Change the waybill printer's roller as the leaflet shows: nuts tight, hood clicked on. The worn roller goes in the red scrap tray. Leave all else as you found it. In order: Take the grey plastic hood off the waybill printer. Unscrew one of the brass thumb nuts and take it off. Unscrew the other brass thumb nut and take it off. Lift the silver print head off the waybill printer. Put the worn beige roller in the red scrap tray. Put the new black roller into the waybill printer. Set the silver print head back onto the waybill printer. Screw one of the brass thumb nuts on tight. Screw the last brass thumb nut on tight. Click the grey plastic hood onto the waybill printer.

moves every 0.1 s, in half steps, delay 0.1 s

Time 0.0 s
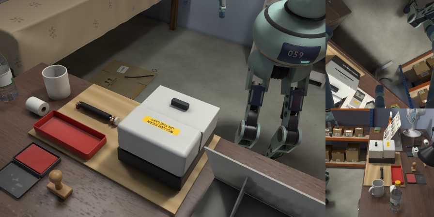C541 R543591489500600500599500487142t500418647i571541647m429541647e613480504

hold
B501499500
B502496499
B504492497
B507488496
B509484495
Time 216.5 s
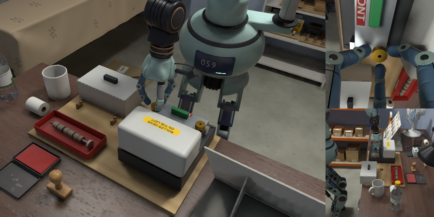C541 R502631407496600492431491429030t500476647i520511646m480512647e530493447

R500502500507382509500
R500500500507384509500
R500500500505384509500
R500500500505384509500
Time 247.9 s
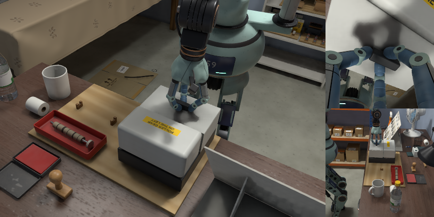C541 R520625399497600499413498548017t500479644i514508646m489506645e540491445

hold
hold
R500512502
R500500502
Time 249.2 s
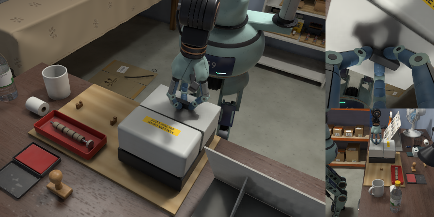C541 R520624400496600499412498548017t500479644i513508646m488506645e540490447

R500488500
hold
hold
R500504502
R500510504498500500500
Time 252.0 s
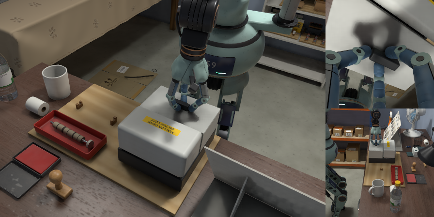C541 R520626400496600498412498548023t500477645i516510646m485507646e540490446

R500488500t500480501i521512500m476515500
R502474502t500489501m486509501
R505454506i505503500
R505436511
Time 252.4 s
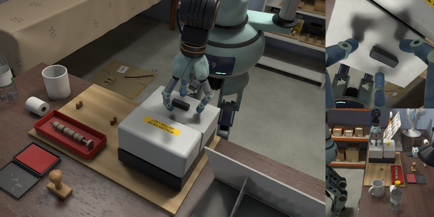C541 R520623400496600498412498548072t500455646i537522646m462522646e541489448

R513428525
R523428540
R527434545
R525448545
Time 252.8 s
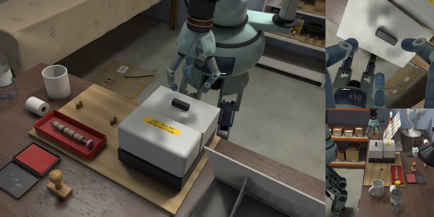C541 R524606407496600497412498548074t500455647i539523646m461523647e548479465

R518462534
R510476521
R505490509
hold
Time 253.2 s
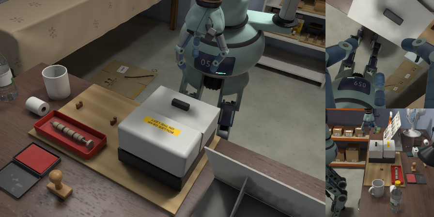C541 R527599413496600497412498548074t500455647i539523646m461523647e551476473

hold
hold
hold
hold
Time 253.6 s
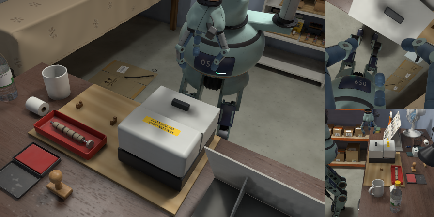C541 R528599413496600498412498548074t500455647i539523646m461523647e551476473

hold
hold
hold
hold
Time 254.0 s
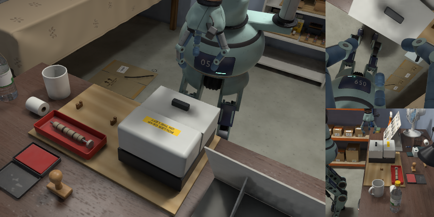C541 R527599413496600498412498548074t500455647i539523646m461523647e551476473

hold
hold
hold
hold
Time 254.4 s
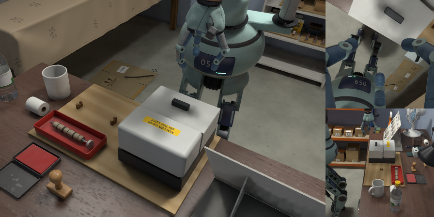C541 R527599413496600498412498548074t500455647i539523646m461523647e551476473

done
